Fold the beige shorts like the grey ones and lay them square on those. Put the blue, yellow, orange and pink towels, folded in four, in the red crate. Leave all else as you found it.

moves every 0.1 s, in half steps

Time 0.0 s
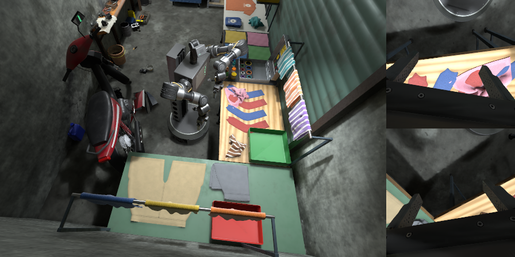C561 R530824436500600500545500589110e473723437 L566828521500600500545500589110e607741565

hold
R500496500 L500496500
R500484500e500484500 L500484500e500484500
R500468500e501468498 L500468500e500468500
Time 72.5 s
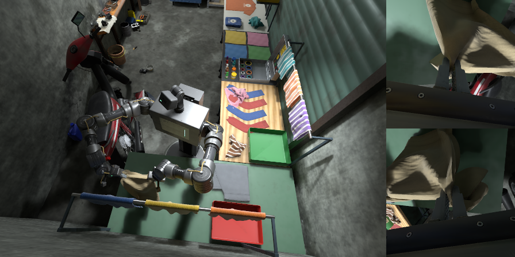C561 R395815326537593496408537509008e349746387 L445815321467594503406466508007e522728302

R518420496e519434501 L518420496501500496500
R528420496e523436499 L528420496501500496500
R534426495e526438499 L534424495499500494500
R536438494 L536438494
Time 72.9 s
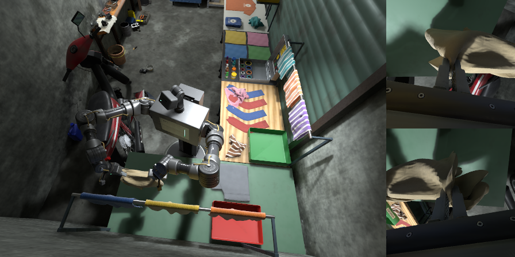C561 R400801325537593496408537508008e354733387 L449801320469595503405469508007e529717306

R537452493 L537452493500500497500
R541466491 L541468491501500496500
R550478489 L549480491499502494500e544480507
R560486489 L560486489e552484506
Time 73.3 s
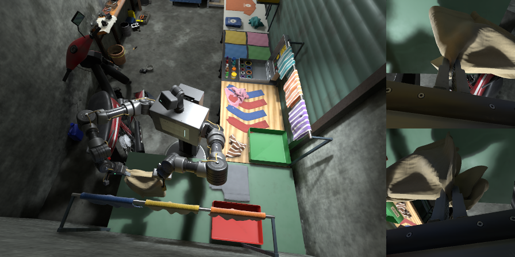C561 R410793323537593497408537509008e359728384 L459794318472596503404472508007e538712308

R568488488 L568488488500500497500e564490504
R577488486 L577488486501500496500
R579490486 L581490487501500496500
R579494486 L581492487499500494500
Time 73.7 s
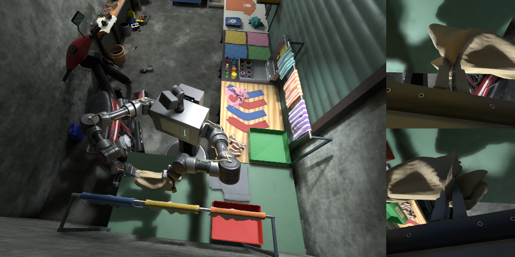C561 R426791321537593497407537509008e365727377 L475791316474597503404474508007e552711308

R578496488 L578496488
R575498488 L575498488500500497500
R571498487 L573500489500500497500e568504512
R571500487 L571498490501500496500
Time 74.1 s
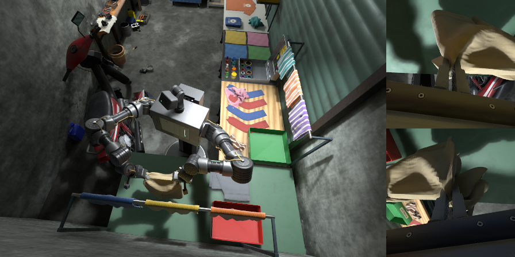C561 R441791318537593497408537508008e374727370 L491791313476597502403476508007e567712310

R571498487 L570498489
R570498489 L570500489500500497500
R570498489 L573500489500500497500
R573500489 L573498489
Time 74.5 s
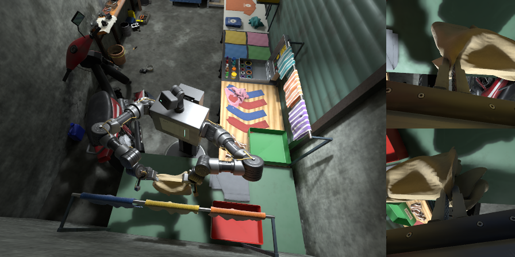C561 R456791315537593497408537509008e384727363 L505791311478597502403478508007e581715313

R570500489 L570498489500500497500e560514524
R556500491 L556498491e545508523
R539498494 L541498495500500497500e533508516
R518498499 L520498497500500497500
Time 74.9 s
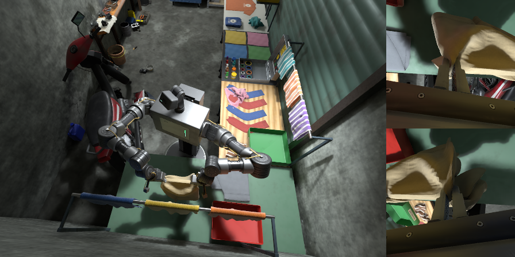C561 R467791314537593497408537509008e394727358 L516791309479598502403478508007e592718317

R504498501
hold
L499500502
hold
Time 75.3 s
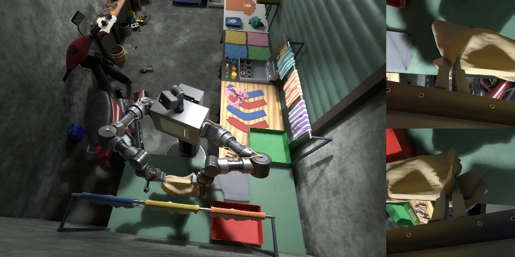C561 R467791314537593497408537509008e395727358 L516791309480598502402479508007e592718318

hold
hold
L499498502
R499498502
